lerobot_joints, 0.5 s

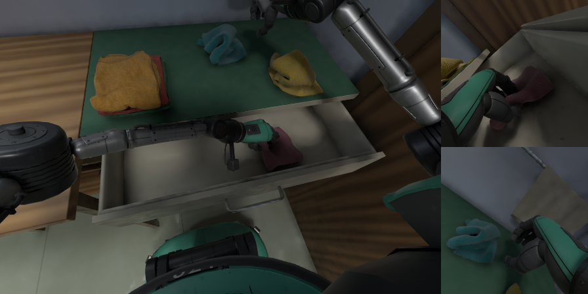R joints 53 54 -30 109 35 -57 36, 658 -259 910, 42 6 -91, 91 5 42, 35, tips 15 22 125, 21 71 125, 4 72 125, -12 72 121, -27 74 109. L joints 76 4 -103 76 112 -14 -51, 400 -257 662, -1 -40 -91, 2 91 -40, 18, tips 15 -33 123, 21 -65 125, 4 -67 124, -13 -63 121, -28 -65 109. Torso joints 156. Base. Head -14 49. Camera 175 -20 1175, 44 -16 -88, -24 -97 6
{"right_j1.pos": 52.7, "right_j2.pos": 53.9, "right_j3.pos": -30.2, "right_j4.pos": 108.8, "right_j5.pos": 34.9, "right_j6.pos": -57.3, "right_j7.pos": 36.2, "right_grip.pos": 36, "right_thumb_x.pos": 15.0, "right_thumb_y.pos": 21.7, "right_thumb_z.pos": 124.5, "right_index_x.pos": 20.7, "right_index_y.pos": 71.1, "right_index_z.pos": 125.5, "right_middle_x.pos": 4.2, "right_middle_y.pos": 71.5, "right_middle_z.pos": 125.3, "right_ring_x.pos": -12.2, "right_ring_y.pos": 72.3, "right_ring_z.pos": 121.5, "right_little_x.pos": -27.4, "right_little_y.pos": 74.2, "right_little_z.pos": 109.5, "left_j1.pos": 76.5, "left_j2.pos": 3.7, "left_j3.pos": -103.4, "left_j4.pos": 75.5, "left_j5.pos": 112.0, "left_j6.pos": -13.9, "left_j7.pos": -51.3, "left_grip.pos": 19, "left_thumb_x.pos": 15.5, "left_thumb_y.pos": -33.4, "left_thumb_z.pos": 123.0, "left_index_x.pos": 21.0, "left_index_y.pos": -65.4, "left_index_z.pos": 124.7, "left_middle_x.pos": 3.9, "left_middle_y.pos": -67.2, "left_middle_z.pos": 124.5, "left_ring_x.pos": -12.8, "left_ring_y.pos": -63.5, "left_ring_z.pos": 121.2, "left_little_x.pos": -27.6, "left_little_y.pos": -65.3, "left_little_z.pos": 109.1, "t1.pos": 155.9, "forward.pos": 0.0, "left.pos": 0.0, "turn_left.pos": 0.0, "pan.pos": -14.2, "tilt.pos": 48.7}

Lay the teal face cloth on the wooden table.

{"right_j1.pos": 52.6, "right_j2.pos": 53.9, "right_j3.pos": -30.2, "right_j4.pos": 108.8, "right_j5.pos": 35.0, "right_j6.pos": -57.2, "right_j7.pos": 36.2, "right_grip.pos": 36, "right_thumb_x.pos": 14.6, "right_thumb_y.pos": 20.8, "right_thumb_z.pos": 124.8, "right_index_x.pos": 20.7, "right_index_y.pos": 71.7, "right_index_z.pos": 125.5, "right_middle_x.pos": 4.2, "right_middle_y.pos": 72.0, "right_middle_z.pos": 125.3, "right_ring_x.pos": -12.2, "right_ring_y.pos": 72.8, "right_ring_z.pos": 121.5, "right_little_x.pos": -27.5, "right_little_y.pos": 74.9, "right_little_z.pos": 109.5, "left_j1.pos": 85.1, "left_j2.pos": 12.7, "left_j3.pos": -107.8, "left_j4.pos": 89.2, "left_j5.pos": 110.8, "left_j6.pos": -10.7, "left_j7.pos": -43.6, "left_grip.pos": 35, "left_thumb_x.pos": 15.5, "left_thumb_y.pos": -22.0, "left_thumb_z.pos": 124.2, "left_index_x.pos": 21.0, "left_index_y.pos": -70.4, "left_index_z.pos": 125.7, "left_middle_x.pos": 3.9, "left_middle_y.pos": -71.3, "left_middle_z.pos": 125.5, "left_ring_x.pos": -12.8, "left_ring_y.pos": -72.0, "left_ring_z.pos": 121.4, "left_little_x.pos": -27.6, "left_little_y.pos": -74.0, "left_little_z.pos": 109.1, "t1.pos": 156.1, "forward.pos": 0.1, "left.pos": -0.2, "turn_left.pos": 0.0, "pan.pos": -14.1, "tilt.pos": 48.7}
